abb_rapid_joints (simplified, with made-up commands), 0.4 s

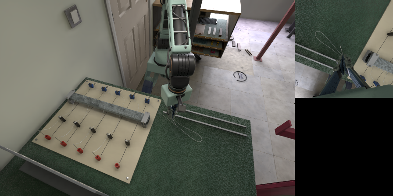R joints -17 24 3 88 -1 68 160, 516 171 87, 0 0 -100, 65 -76 0, 0. Torso joints 235. Base. Camera 873 201 644, -58 -23 -78, -35 94 -2
MoveAbsJ [-17.0,24.0,3.2,87.9,-1.3,68.1,160.1], v10, fine, tool0;
g_MoveTo 0.0;
Set_torso [235.5];
Set_base [0.0,0.0,0.0];

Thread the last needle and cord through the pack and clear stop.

MoveAbsJ [-20.6,21.2,-10.3,92.7,3.8,66.4,172.3], v200, fine, tool0;
Set_base [0.0,0.1,0.0];
